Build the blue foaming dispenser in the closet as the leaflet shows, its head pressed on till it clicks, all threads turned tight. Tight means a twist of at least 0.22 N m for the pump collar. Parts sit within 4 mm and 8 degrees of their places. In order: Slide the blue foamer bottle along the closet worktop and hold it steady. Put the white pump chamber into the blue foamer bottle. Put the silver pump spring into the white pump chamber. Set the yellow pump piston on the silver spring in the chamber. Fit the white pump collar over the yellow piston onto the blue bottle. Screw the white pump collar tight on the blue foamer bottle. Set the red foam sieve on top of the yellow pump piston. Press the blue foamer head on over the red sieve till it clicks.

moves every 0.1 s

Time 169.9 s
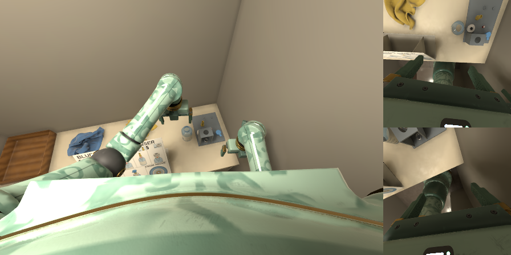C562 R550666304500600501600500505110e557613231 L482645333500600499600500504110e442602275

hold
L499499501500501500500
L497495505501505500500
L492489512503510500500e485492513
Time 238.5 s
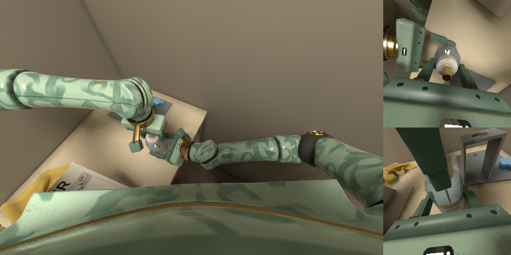C562 R465633303413537531533500594068e583594284 L467618302500600500402500520056e396552294

L499477501
L498469505500498500500
L498469511500495500500
L494477521501492501500
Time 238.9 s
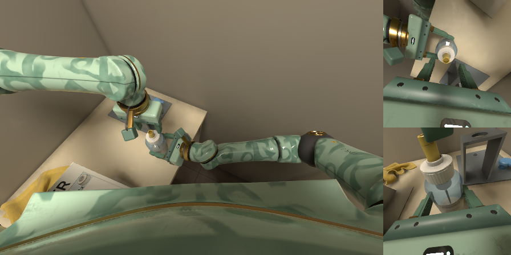C562 R465633303413537531533500594068e583594284 L466606305500600500401500515056e395544295

L489489532502488503500
L483499544503483505500
L479506554505480507500
L476510558506480505500
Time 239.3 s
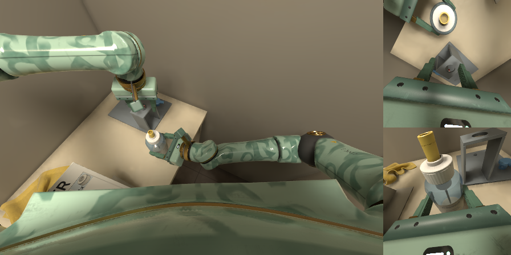C562 R465633303413537531533500594068e583594284 L458606326491600504401492489056e396540296

L476514559505479502500
L477520553499479496500
L480525545492480489500
L482531536489481487500
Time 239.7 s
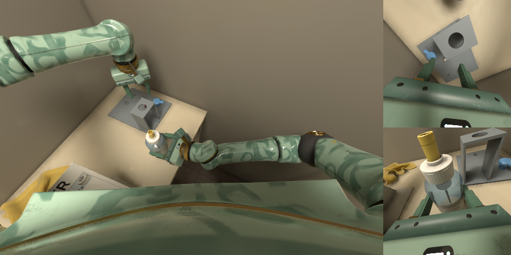C562 R465633303413537531533500594068e583594284 L448616348500600495409498459056e399546298

L486538526488484490500
L491540515491490494500
L496538507496495497500
L499527502
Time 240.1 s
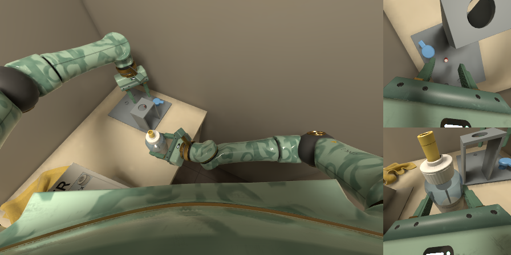C562 R465633303413537531533500594068e583594284 L444630353509598484415500448056e408557300

L500512500
hold
hold
L500500499500500500471
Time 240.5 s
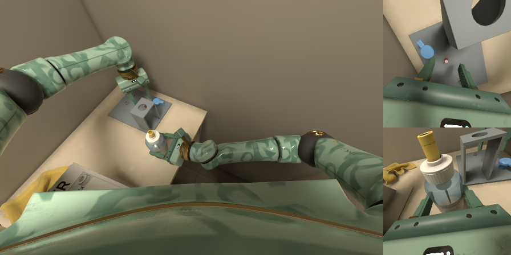C562 R465633303413537531533500594068e583594284 L444633354509598485415500447056e409558300

hold
hold
hold
hold
L499504500
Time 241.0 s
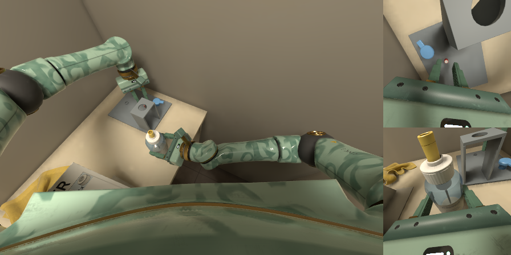C562 R465633303413537531533500594068e583594284 L444633354510598485415500447027e409558300

L499511501
L499517502
L500518501
L500516500
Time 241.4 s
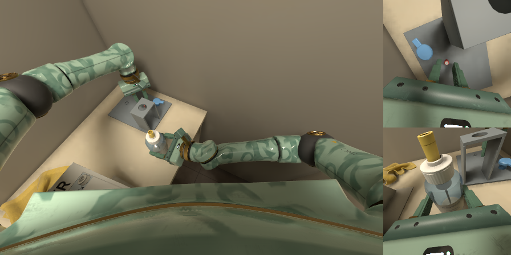C562 R465633303413537531533500594068e583594284 L444640354510598485415500447027e412562300

L501513499
L500508500
hold
L500500500
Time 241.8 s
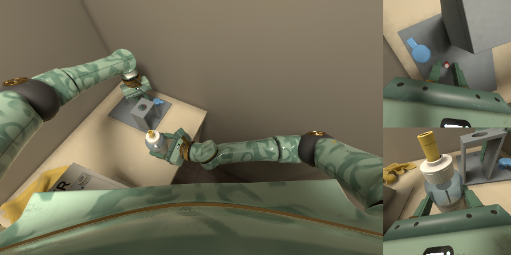C562 R465633303413537531533500594068e583594284 L444644354509598485415500447027e414564300

hold
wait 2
L500499500500500500482
hold
hold
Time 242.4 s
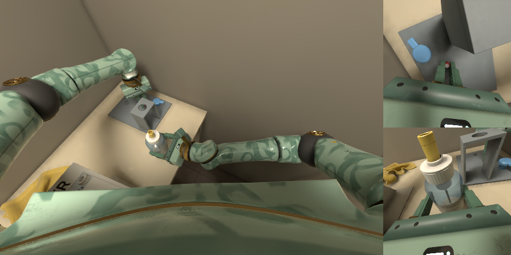C562 R465633303413537531533500594068e583594284 L444644354509598485415500447011e414564300

hold
L500497499
L500483499501499501500
L498467499503497503500
L497453496507494505500e469469496
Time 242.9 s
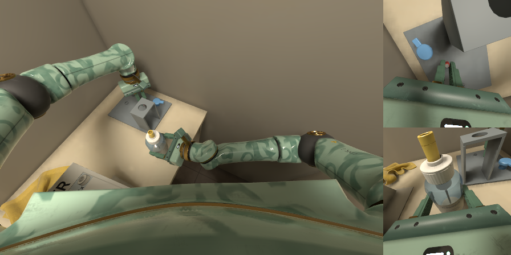C562 R465633303413537531533500594068e583594284 L444636354508599487416500446011e409560299

L498445490511491507500
L501443480512489508500
L506448470511489507500
L514458460507491505500
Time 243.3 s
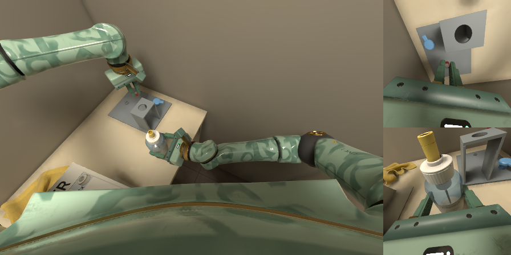C562 R465633303413537531533500594068e583594284 L445613346497600505425502434011e394544295

L520468451503492503500
L525478446499492501500
L527486444498493500500
L529491443498494499500
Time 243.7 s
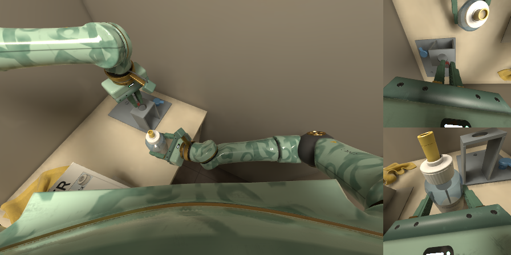C562 R465633303413537531533500594068e583594284 L455602324494600508433502426011e392535294

L530494444498494499500
L528497449497494499500
R500499500500501500500 L523500457497495500500
L514503470498497500500
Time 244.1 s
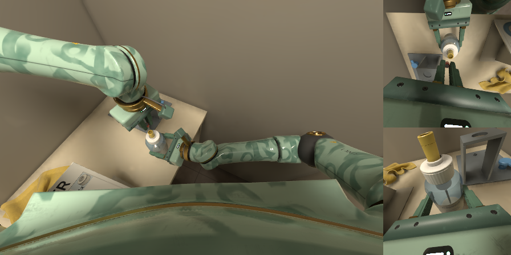C562 R465633303413537531533500594068e583594284 L465601304494600506439501421011e399531298

L507505482498498500500
L503504492
hold
hold
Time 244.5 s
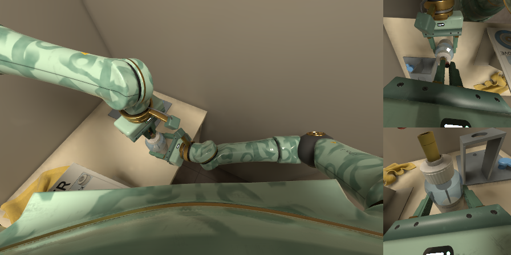C562 R465633303413537532534500594068e583594284 L468602298494600504441499419011e401531300

hold
L498501505500500499500
L496503510
L495505509
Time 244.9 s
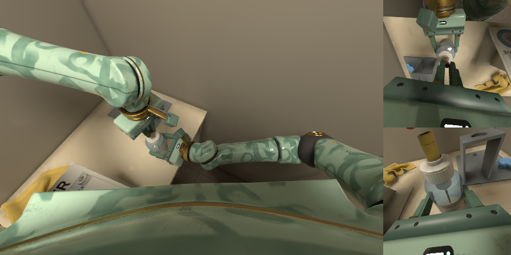C562 R465633303413537532534500594068e583594284 L468603300495600503441500419011e400533299

L497505506
L499504502501500500500
L501503499
L502501498
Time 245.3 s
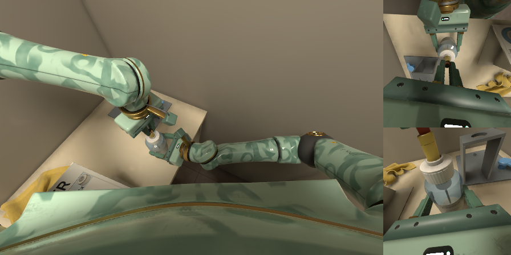C562 R465633303413537532534500594068e583594284 L467605301495600504441500419011e399534299

L502501498
L501501499498500498500
L499501500497500495500
L498502501495499492500
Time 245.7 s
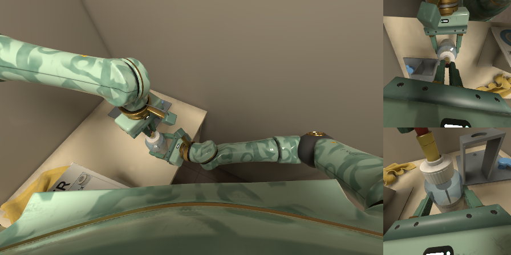C562 R465633303413537532534500594068e583594284 L467605301497600502441500419011e397536297

L499502501493500490500
L499501501493500490500
L499501500493500491500
L500500500496500494500
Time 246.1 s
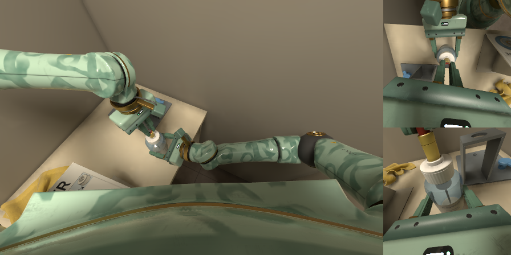C562 R465633303413537532534500594068e583594284 L467606301513599491442500419011e390541292

hold
hold
L500500499500500500500
hold
L500500500500500500540
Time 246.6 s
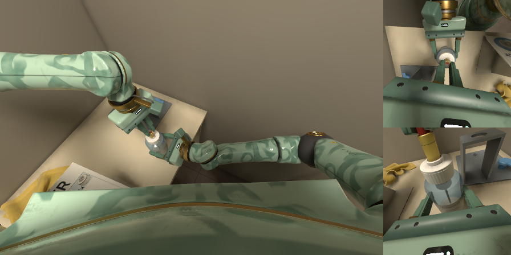C562 R465633303413537532534500594068e583594284 L467606301515598490442501419011e389541291

L500500500500500500540
L500500500500500500533
hold
L498494504499500500500
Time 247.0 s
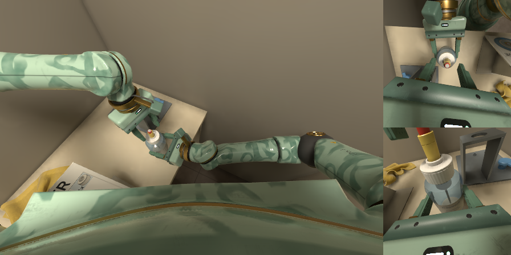C562 R465633303413537532534500594068e583594284 L467606302515598490442501419053e389541291

L496484511
L493482527500498498500
L490489545501496497500
L490499558502495495500
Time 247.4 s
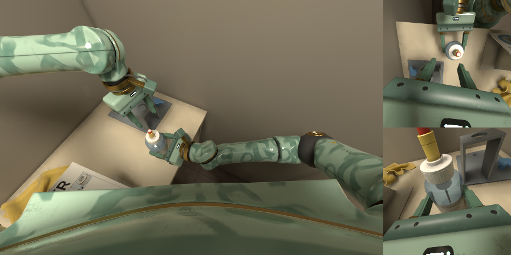C562 R465633303413537532534500594068e583594284 L464601313518598490444502417053e388538290

R500500500 L493507564505495494500
L494513566506495493500
L494517565506496493500
L492524561507495492500
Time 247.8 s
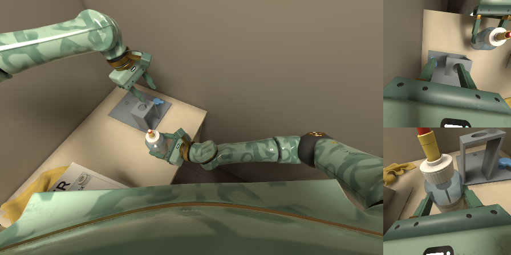C562 R465633303413537532534500594068e583594284 L460605342528596498451512414053e393545294

L490533554507494491500
L489540539502495493500
L492545520493497498500
L497543504487498501500
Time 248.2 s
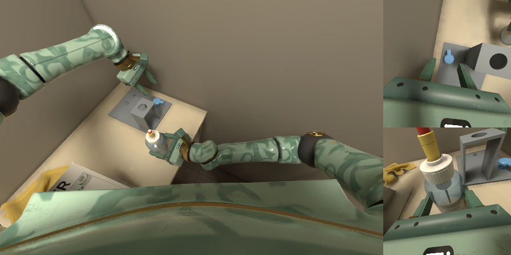C562 R466633303413537532534500594068e583594284 L456622359537593499458516411053e402557297

L501537494485500503500
L502526492489501504500
L502511496495500503500
L500502499
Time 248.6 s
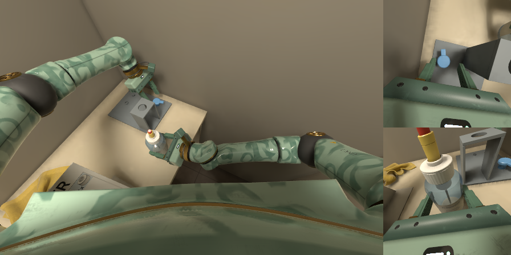C562 R465633303413537532534500594068e583594283 L456633357533593484457499410053e414562301

hold
hold
L501505500
L502510501
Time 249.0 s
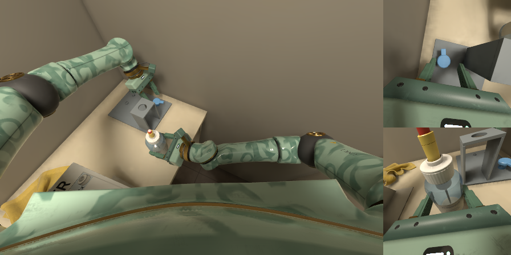C562 R465633303413537532534500594068e583594284 L457635357533593484458499409053e414562301

L503511502501499500500
L503510502
L502511502
L502511502500499500500
